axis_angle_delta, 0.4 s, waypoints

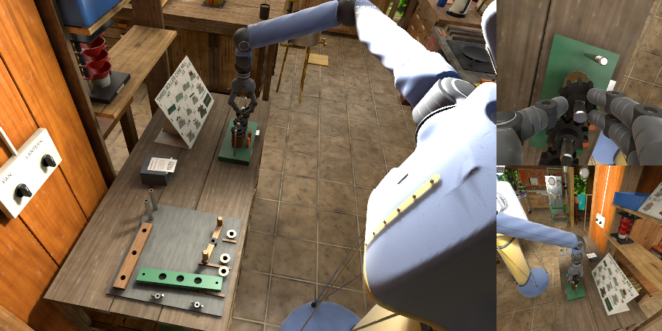R 746 -662 167, -6 1 -100, -93 -37 5, 24, tips 0 -26 176, 15 19 178, -15 22 178. Base. Camera 396 560 1116, 16 -67 -73, -95 -31 7

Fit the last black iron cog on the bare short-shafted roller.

position: 0.0 0.0 0.0; rotation: 0.06 -0.99 -0.08 0.1; gripper: 3.2; thumb: 0.0 -0.5 0.0; index: 0.0 0.5 0.0; middle: 0.0 0.4 0.0
